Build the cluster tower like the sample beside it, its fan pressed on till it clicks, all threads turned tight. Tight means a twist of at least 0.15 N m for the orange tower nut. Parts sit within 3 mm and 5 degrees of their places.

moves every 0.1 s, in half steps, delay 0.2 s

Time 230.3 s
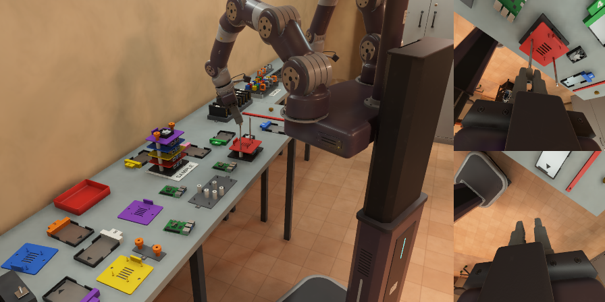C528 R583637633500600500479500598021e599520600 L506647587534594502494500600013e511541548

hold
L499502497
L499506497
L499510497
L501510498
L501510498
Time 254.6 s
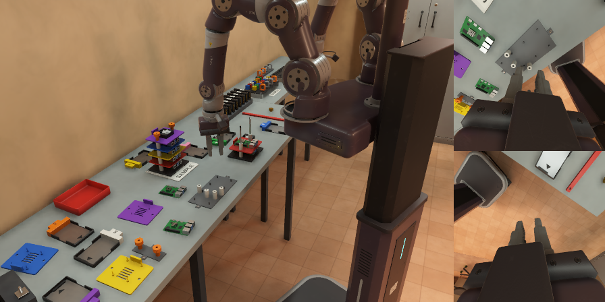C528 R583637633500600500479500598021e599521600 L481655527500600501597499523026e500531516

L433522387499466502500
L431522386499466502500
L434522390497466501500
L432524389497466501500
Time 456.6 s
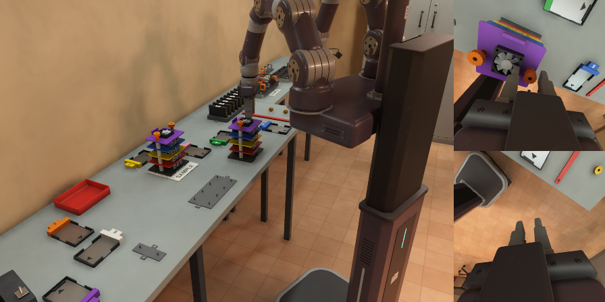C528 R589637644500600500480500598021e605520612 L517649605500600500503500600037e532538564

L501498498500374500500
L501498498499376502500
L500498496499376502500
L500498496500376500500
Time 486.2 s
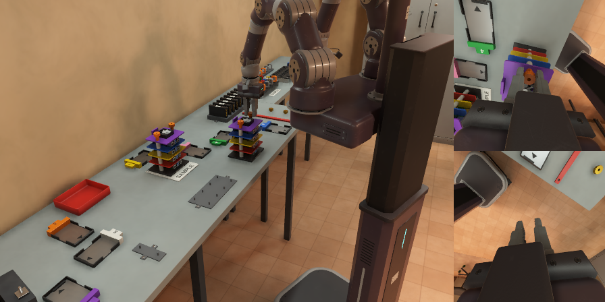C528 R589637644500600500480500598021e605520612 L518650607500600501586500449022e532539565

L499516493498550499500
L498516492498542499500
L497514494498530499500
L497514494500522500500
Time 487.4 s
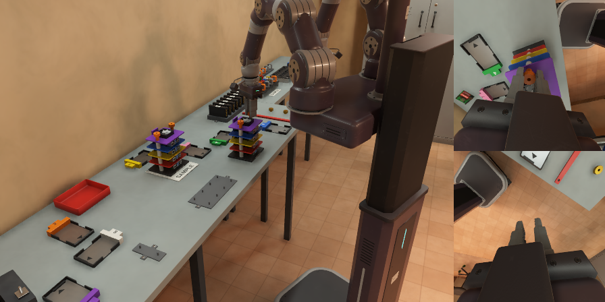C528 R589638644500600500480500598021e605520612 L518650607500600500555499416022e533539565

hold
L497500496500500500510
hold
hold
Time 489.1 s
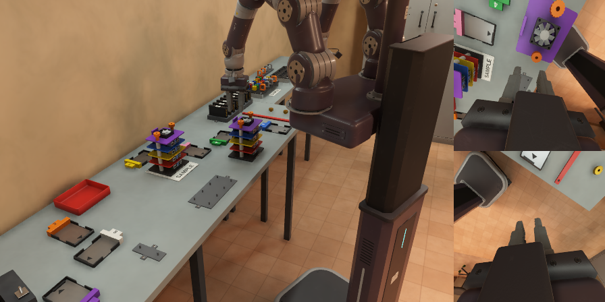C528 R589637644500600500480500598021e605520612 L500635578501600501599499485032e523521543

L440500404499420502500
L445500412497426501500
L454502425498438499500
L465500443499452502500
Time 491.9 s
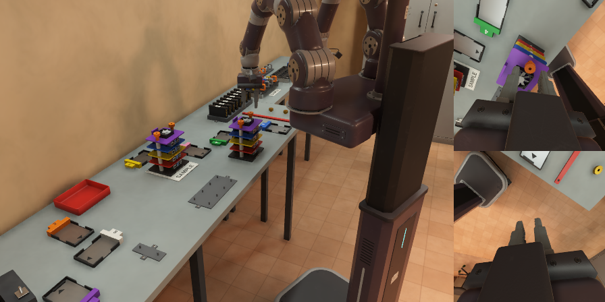C528 R589637644500600500480500598021e605520612 L518641608500600500599500489037e534533563

L500508496
L502518496
L502526496
L502530496
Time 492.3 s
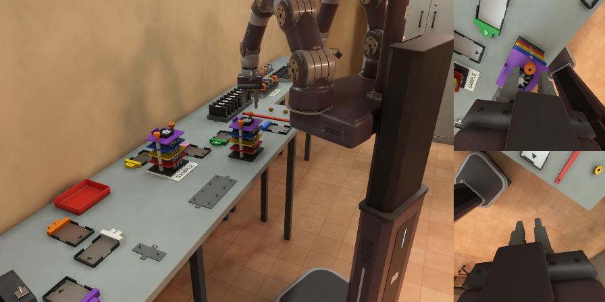C528 R589637644500600500480500598021e605520612 L518643607500600500599500489037e533535563

L500526496
L500518496
hold
L501500498
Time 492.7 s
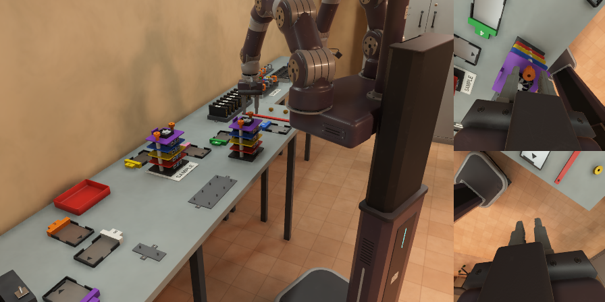C528 R589637644500600500480500598021e605520612 L518648607500600500599500489037e533538565

hold
hold
L499498497500500500463
hold
hold
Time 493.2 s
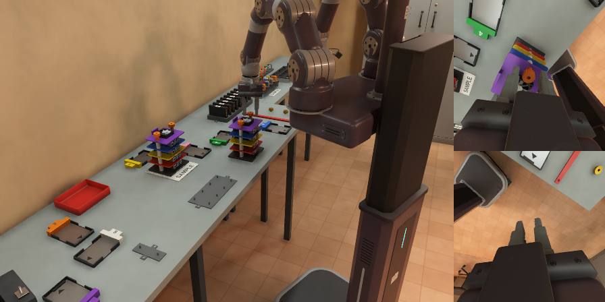C528 R589637644500600500480500598021e605520612 L518649607500600500599500489037e533538565

L502502496
L502506496
L500512496
L500514496
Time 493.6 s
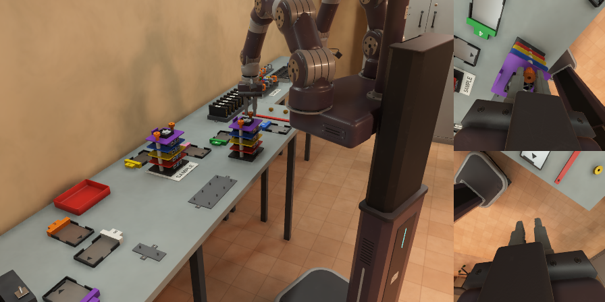C528 R589637644500600500480500598021e605520612 L518649607500600500599500489022e533539565

L500516496
L500516496500502500500
L500514496500514500500
L500514496500528500500
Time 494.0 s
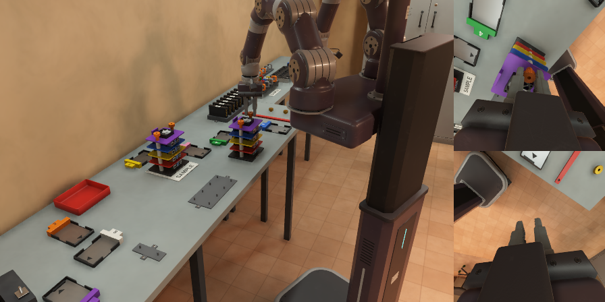C528 R589637644500600500480500598021e604520612 L518649607500600500599500489022e533539565

L500514496500538500500
L500514496500538500500
L500514496500528500500
L500514496500520500500
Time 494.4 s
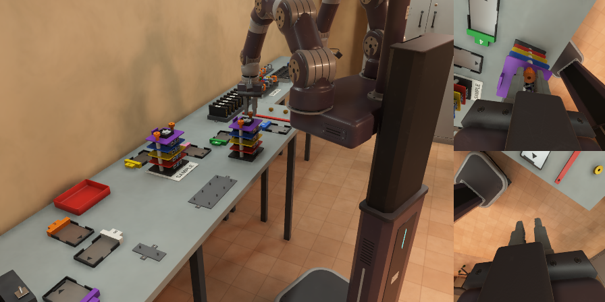C528 R589637644500600500480500598021e604520612 L518649607500600500595500468022e533539565

L500514496500516500500
L500514496500514500500
L500514496500514500500
L500514496500514500500
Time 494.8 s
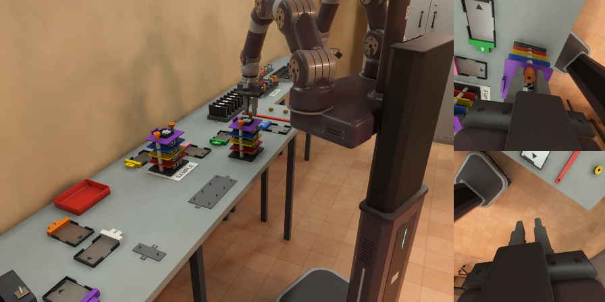C528 R589637644500600500480500598021e605520612 L518649607500600500591500458022e533539565

L500514496500516500500
L500514496500516500500
L500514496500514500500
L498500499500498500500
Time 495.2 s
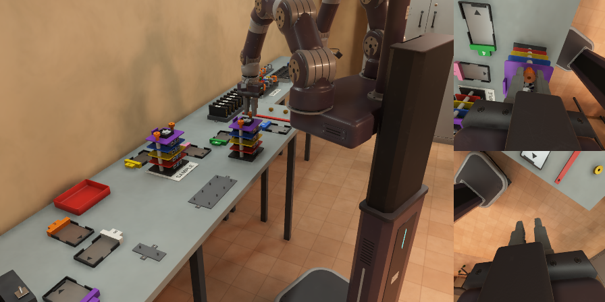C528 R589637644500600500480500598021e605520612 L518649607500600500586500450022e533539565

hold
hold
hold
hold
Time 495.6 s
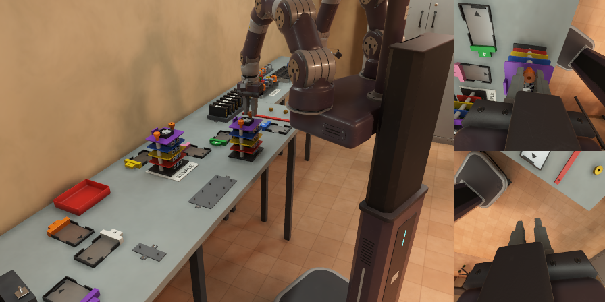C528 R589637644500600500480500598021e605520612 L518649608500600500587500450022e533539565

L499500497500500500510
hold
L499496497
L500468496
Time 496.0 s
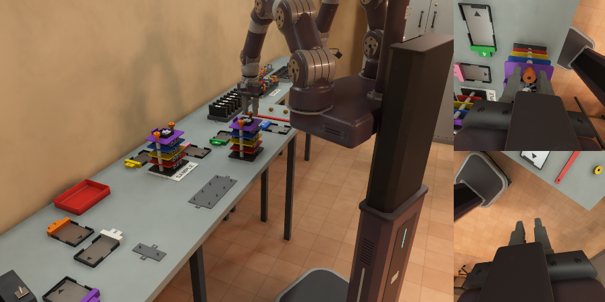C528 R589637644500600500480500598021e605520612 L518649608500600500587500450032e533539565

L498440492500498500500
L480430465500480500500
L456440429500458500500
L439462402500442500500
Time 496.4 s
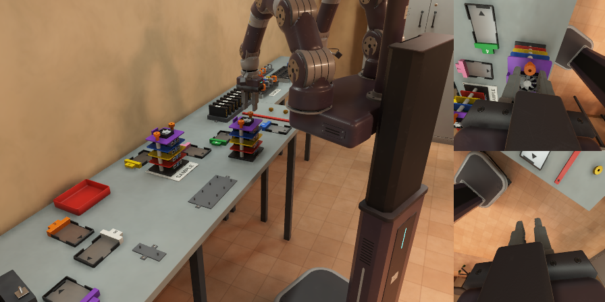C528 R589637644500600500480500598021e605520612 L516640605500600500589500455032e533531561

L430484390500434500500
L428498384498432499500
L429500383498430499500
L430500385498430499500
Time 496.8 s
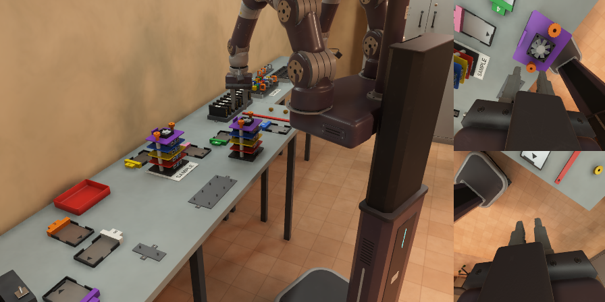C528 R589637644500600500480500598021e605520612 L503635584500600501600500498032e526523547

L430500385497430501500
L433498392499436502500
L440500400497442501500
L452500420497454501500
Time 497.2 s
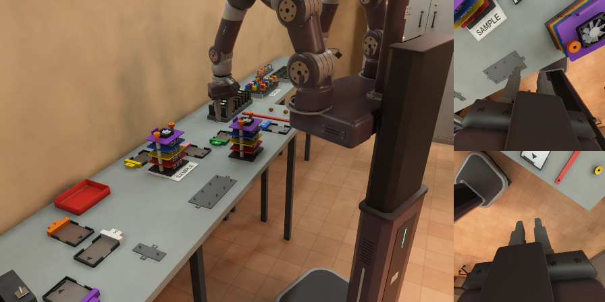C528 R589637644500600500480500598021e605520612 L489635561500600501590499544032e518520535

L465500443497466501500
L481500467499480502500
hold
hold
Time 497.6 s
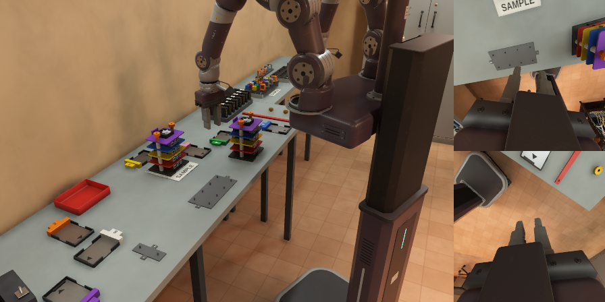C528 R589637644500600500480500598021e605520612 L481635549500600501575499566032e513520528

L501498498
hold
L501498498
hold
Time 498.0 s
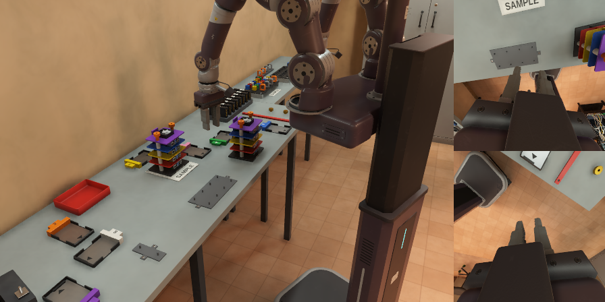C528 R589637644500600500480500598021e605520612 L481635548500600500575500566032e513520528

hold
hold
hold
hold
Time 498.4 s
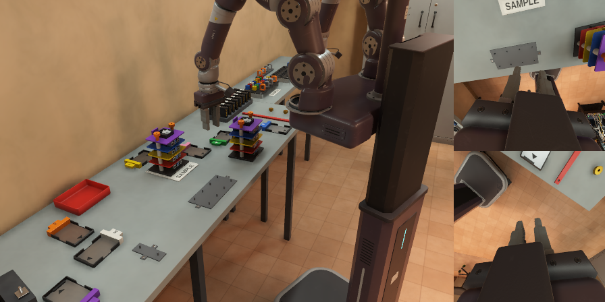C528 R589637644500600500480500598021e605520612 L481635548500600500575500566032e513520528

hold
hold
hold
hold
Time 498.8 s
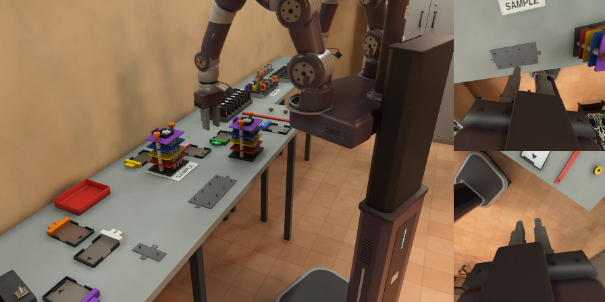C528 R589637644500600500480500598021e605520612 L481635548500600500575500566032e513520528

done
